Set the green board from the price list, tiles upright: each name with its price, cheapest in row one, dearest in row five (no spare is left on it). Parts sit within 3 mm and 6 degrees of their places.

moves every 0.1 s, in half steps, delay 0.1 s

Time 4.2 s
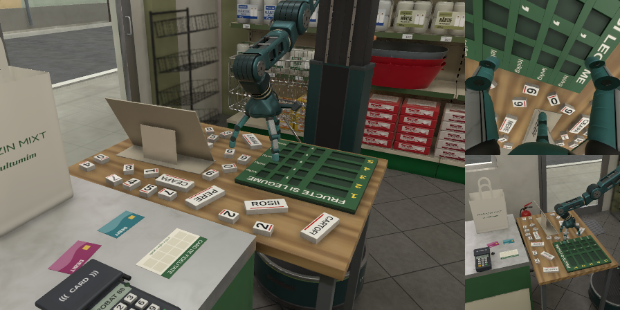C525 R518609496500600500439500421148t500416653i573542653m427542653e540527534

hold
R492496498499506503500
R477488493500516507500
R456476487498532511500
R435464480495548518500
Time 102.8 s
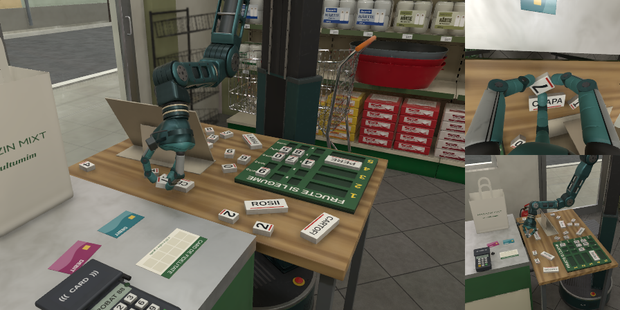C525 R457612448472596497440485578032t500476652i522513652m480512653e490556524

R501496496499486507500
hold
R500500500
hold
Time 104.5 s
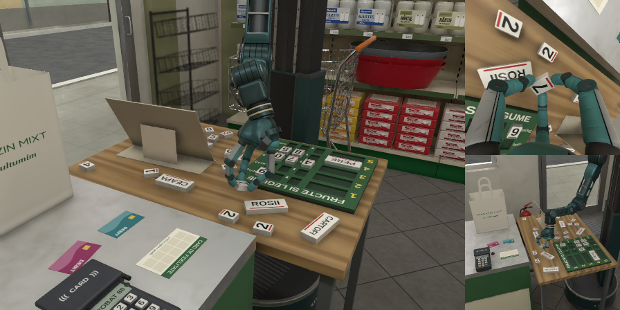C525 R504610443469594484414480548032t500476652i522513652m480512653e515556527

B456500501
B446500503
B440500504
B438500504
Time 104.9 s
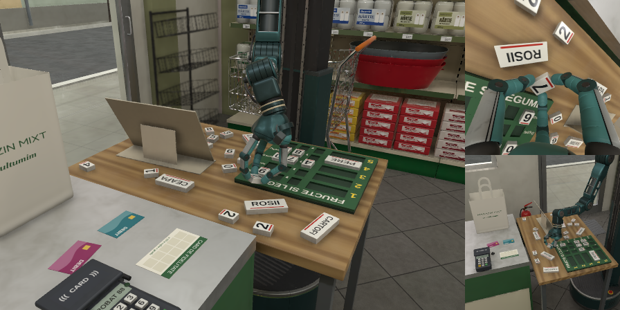C525 R515610456470594484414480547032t500476652i522513652m480512653e526556539

B440500503
B447500503
B457500503
B469500502
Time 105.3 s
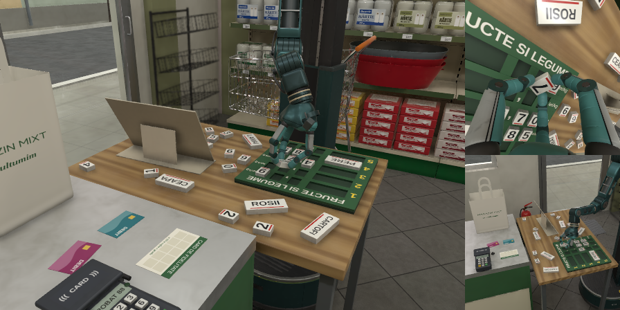C525 R533610475469594484414480547032t500476652i522513652m480512653e543556558

B483500501
R495504493
hold
hold
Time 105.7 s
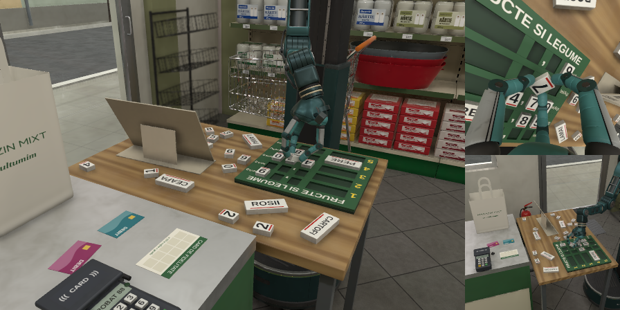C525 R540610482469594483414480546032t500476652i522513652m480512653e549556565

hold
hold
hold
hold
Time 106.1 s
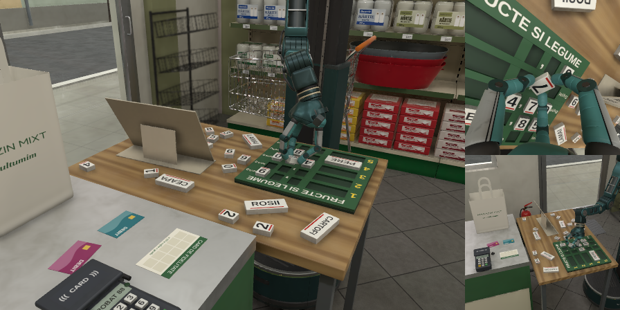C525 R539610481470594484414480546032t500476652i522513652m480512653e548556565

hold
hold
R501500502500488507500
R507500507500474514500
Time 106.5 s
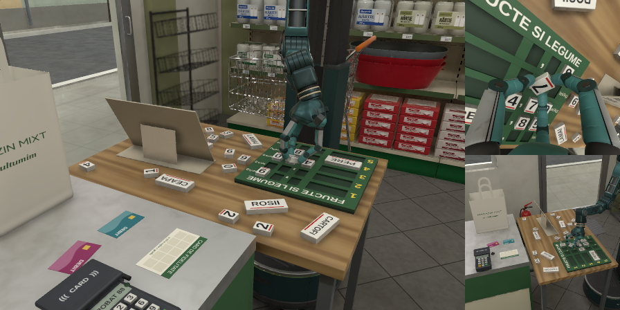C525 R539610481470594484414480546032t500476652i522513652m480512653e548556565

R512502514500456524500
R513502515501440533500
R514502517502430538500
R515502519504426537500
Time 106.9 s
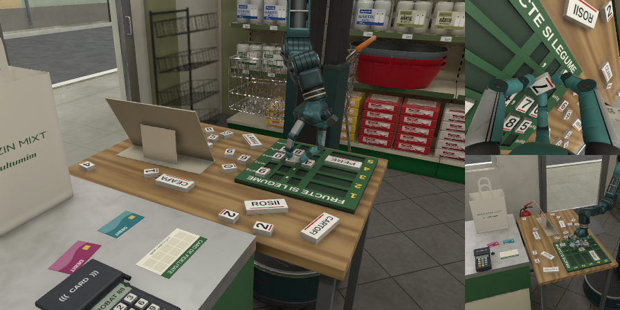C525 R541610483461588473408465519032t500476652i522513652m480512653e551557568

R515502519505424535500
R515502519506422537500
R515502521508422536500
R515500521511422534500
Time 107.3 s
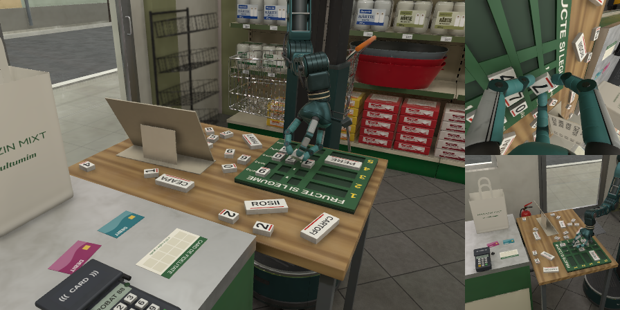C525 R544611487459578453425441469032t500476652i522513652m480512653e553560575

R515500521512422531500
R517500520513422530500
R517500520516422530500
R515500521518424529500
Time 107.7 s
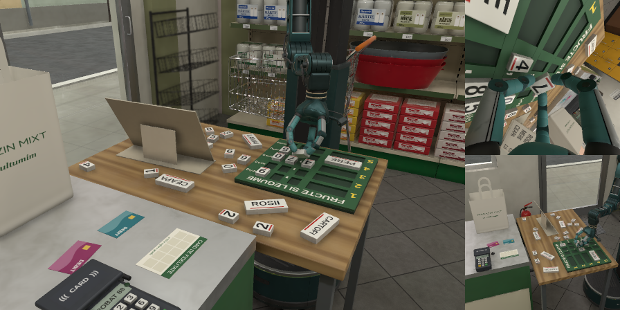C525 R548611491473574438471433432032t500476652i522513652m480512653e554562580

R516502523521422527500
R518502522524422527500
R518502522526422526500
R518500522527422525500
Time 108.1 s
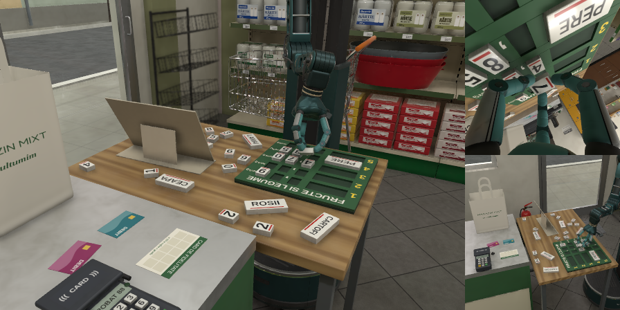C525 R551611496493580441527444422032t500476652i522513652m480512653e554562582

R518500522529424524500
R519502521530424523500
R518504522533424523500
R517506520536426524500
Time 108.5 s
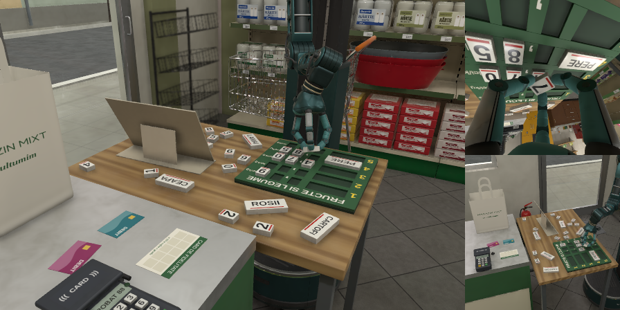C525 R556612501507591459575468442032t500476652i522513652m480512653e556561580

R514508517536430524500
R512510514535434522500
R509510509530446518500
R505510507524462513500
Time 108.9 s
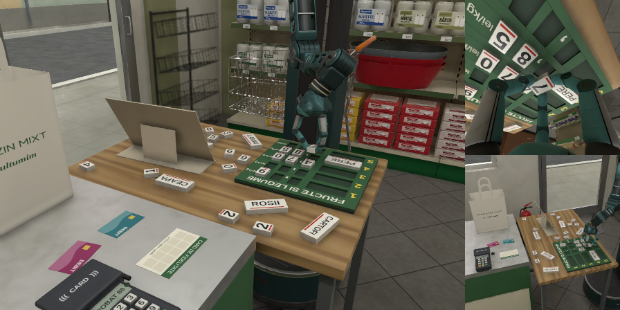C525 R559613506505599488598493484032t500476652i522513652m480512653e559559574

R503510505512480506500
R501512502504492502500
R498510501
R500506500
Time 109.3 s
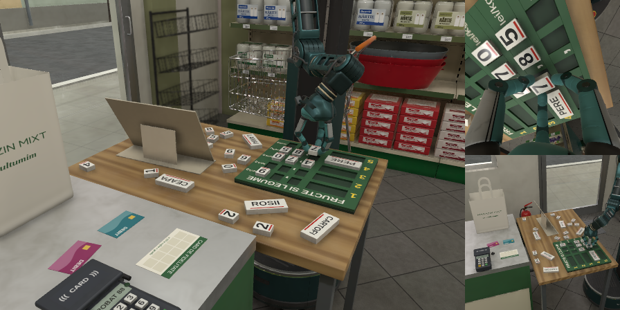C525 R559616507500600500600500502032t500476652i522513652m480512653e560558571

hold
R500502500
hold
hold
R500506500500502500500
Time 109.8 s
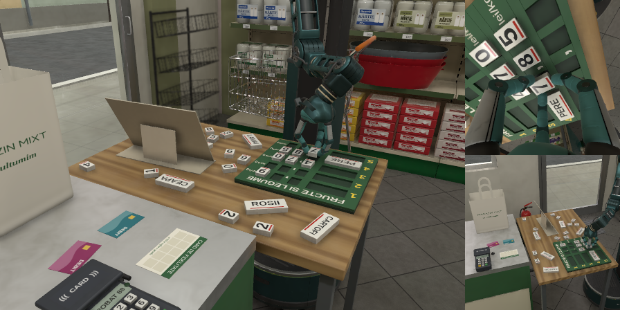C525 R559617507500600500600500502032t500476652i522513652m480512653e560558571

R500512497500504500500
R500516497500504500500
R500516497
R500510500
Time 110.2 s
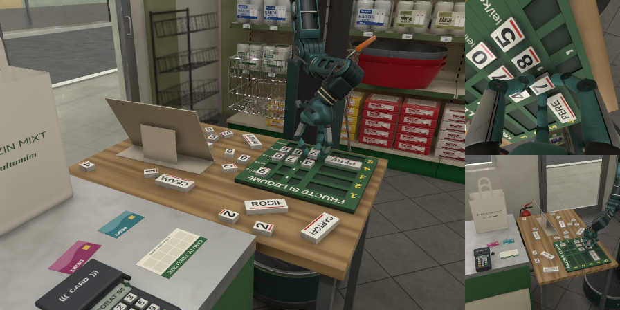C525 R559619506500600500600500500032t500476652i522513652m480512653e561558571

R500504500
hold
Rt500500501i499500500
Ri499499501
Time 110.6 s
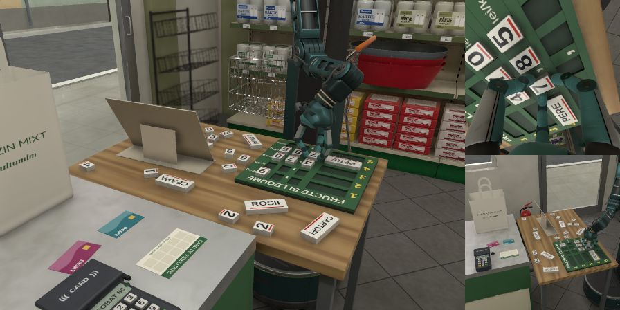C525 R559620506500600500600500500032t500476652i522513652m480512653e561558570

Ri498499501m503498499
Rt500501500m502499499
Rt500501500i500500499m501500500
Rt500500499i501501499m499500500
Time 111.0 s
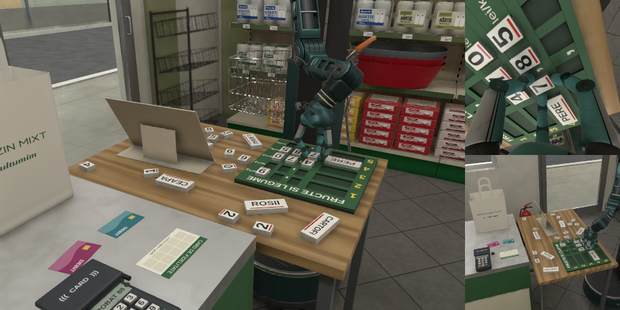C525 R559620506500600500600500500033t500475653i522513653m480512653e561558570

R500502500t500499500i502501500
R500498500t500498500i502501500m498501500
R497486502500498500500t500497500i503502500
R489472505499496498500t500494500i505503500m495503500
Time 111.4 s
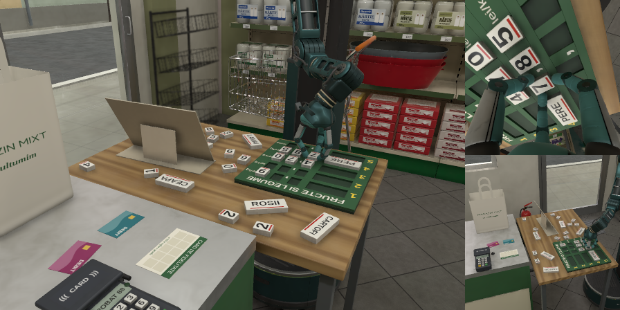C525 R559620506500600500600500500035t500474653i524514653m478513653e561558570

R465468517499492496500i503502500
R437474529499488496500i501500500
R414486541502488496500
R398494549502490496500
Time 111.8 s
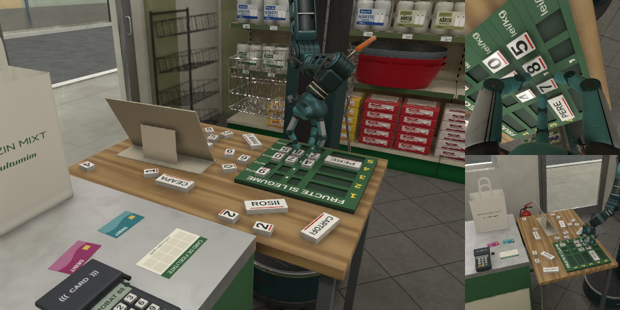C525 R552614510502600500600498505046t500469653i527516653m474515653e557560576

R393498553502494496500t500501500
R394500554503498498500
R394502557t500501499
R395504556
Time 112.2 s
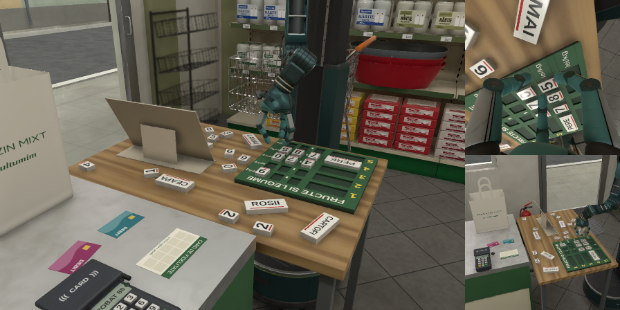C525 R530613521506600502599494510045t500469653i527516653m473515653e551563587

R395504556
R395502556500502503500
R395502559
R396502558499500506500
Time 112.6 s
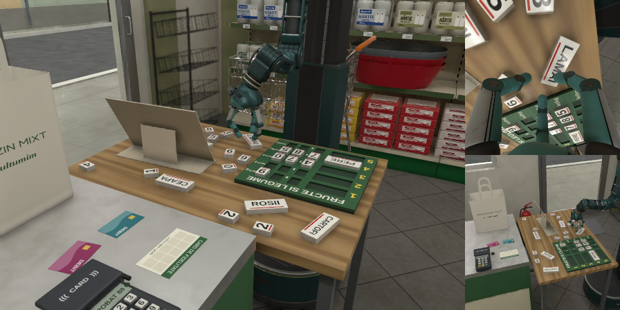C525 R507614533506600502599494510045t500470652i527516653m473515653e549564594

R401502554499498508500
R412502549499496508500
R439506535497494507500
R465512520499494506500
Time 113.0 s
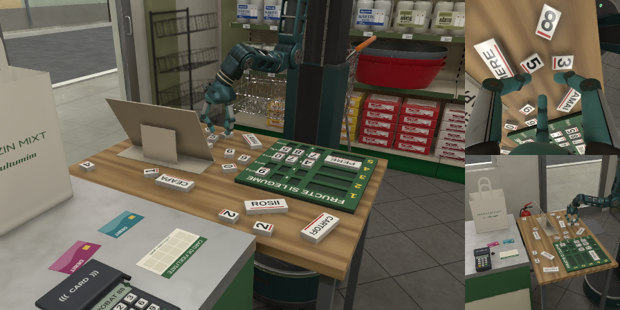C525 R486615545502600501599498511045t500470652i527516653m473515653e546564595

R486512508
R496508501500498503500
hold
R503502500
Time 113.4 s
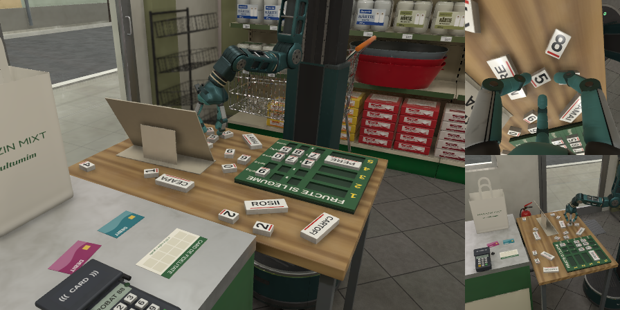C525 R481617547500600500599500514045t500470652i527516653m473515653e546564596

hold
hold
R498510497
R497522495
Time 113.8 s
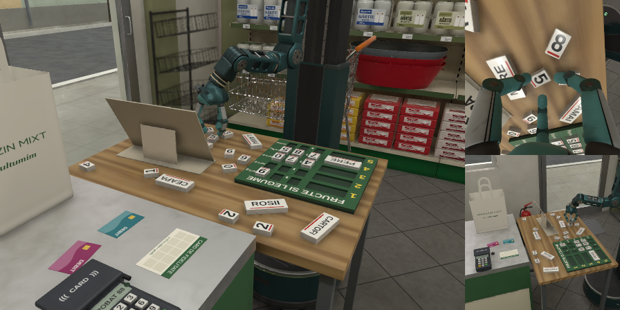C525 R482617547500600500599500514045t500470652i527516653m473515653e547564596

R496524498
R498520501
R500514500
R500508500
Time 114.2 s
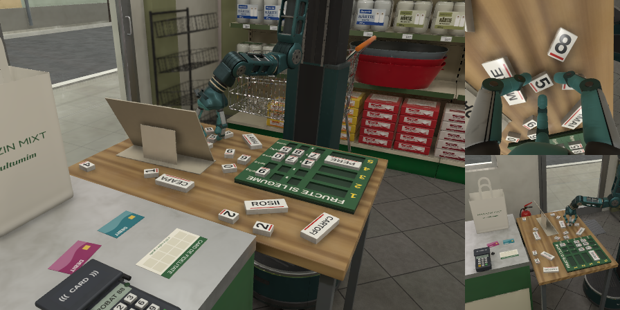C525 R481621547500600500599500514045t500470652i527516653m473515653e546564596

R500504500
hold
hold
hold
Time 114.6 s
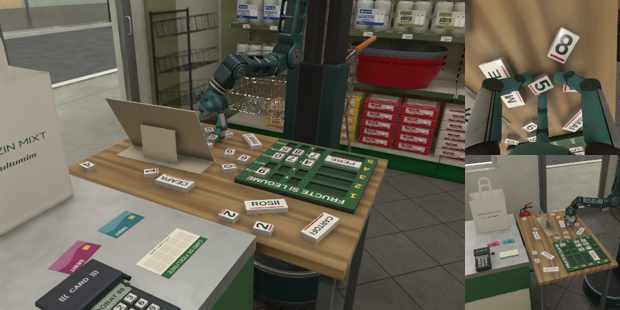C525 R481623547500600500599500514045t500470652i527516653m473515653e546564596

Rt500505501i496498500m504498500
hold
Rt500506500i496498500m504497500
Rm504498500
hold
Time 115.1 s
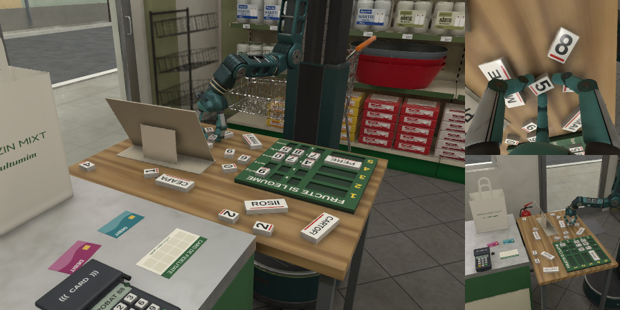C525 R481623547500600500599500514035t500475653i523513653m477513653e546564596

hold
Rm504498498
Rt500502499m505497498
Rt500503499m505497498
Rm505497498
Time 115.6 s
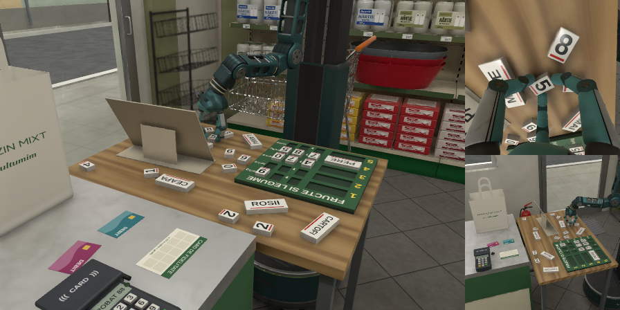C525 R481623547500600500599500514033t500476653i523513653m479512653e546564596

Rt500504499
hold
R500496500
R500482500499500498500
R500468497496506498500
